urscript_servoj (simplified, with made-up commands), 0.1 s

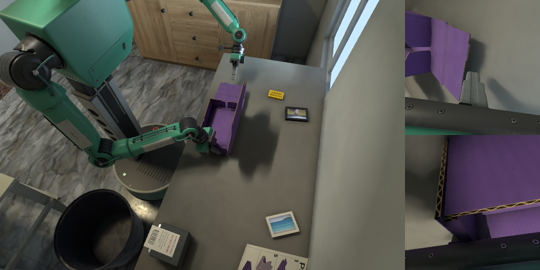R joints 15 7 -39 93 3 -69 33, 582 -15 847, 52 18 -84, -16 98 11, 9. L joints 22 70 -54 91 119 -48 -2, 479 397 878, 15 -66 -73, -12 72 -68, 0. Torso joints 797. Base. Camera 817 -454 1812, -30 43 -85, 89 45 -9
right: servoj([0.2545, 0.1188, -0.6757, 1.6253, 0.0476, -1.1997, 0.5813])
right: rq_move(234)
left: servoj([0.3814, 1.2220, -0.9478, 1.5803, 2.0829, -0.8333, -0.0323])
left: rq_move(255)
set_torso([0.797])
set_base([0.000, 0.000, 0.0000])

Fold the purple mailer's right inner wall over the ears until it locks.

right: servoj([0.2491, 0.1232, -0.6744, 1.6257, 0.0498, -1.1837, 0.5808])
right: rq_move(245)
left: servoj([0.3552, 1.1625, -0.9341, 1.4743, 2.1294, -0.8740, -0.1321])
set_base([0.000, 0.000, 0.0003])
